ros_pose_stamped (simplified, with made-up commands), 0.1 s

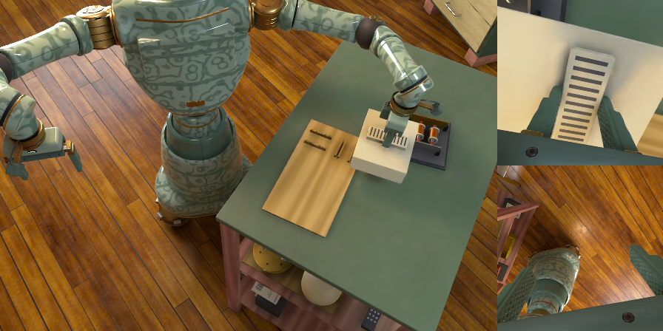R 522 -355 1150, 0 0 -100, 0 -100 0, 110. L 488 510 1016, 1 -2 -100, 84 -55 2, 42. Base. Camera 1148 -26 2014, -54 11 -84, 19 98 1
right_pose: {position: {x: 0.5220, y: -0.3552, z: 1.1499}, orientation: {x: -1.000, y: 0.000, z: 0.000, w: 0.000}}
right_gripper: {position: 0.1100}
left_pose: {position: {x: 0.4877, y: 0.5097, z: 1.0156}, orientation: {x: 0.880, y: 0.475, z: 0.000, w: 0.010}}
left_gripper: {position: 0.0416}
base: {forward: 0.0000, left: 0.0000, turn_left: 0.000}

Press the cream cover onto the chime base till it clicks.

right_pose: {position: {x: 0.5219, y: -0.3551, z: 1.1499}, orientation: {x: -1.000, y: 0.000, z: 0.000, w: 0.000}}
left_pose: {position: {x: 0.4716, y: 0.5580, z: 1.0150}, orientation: {x: 0.876, y: 0.483, z: 0.002, w: 0.009}}
left_gripper: {position: 0.0356}
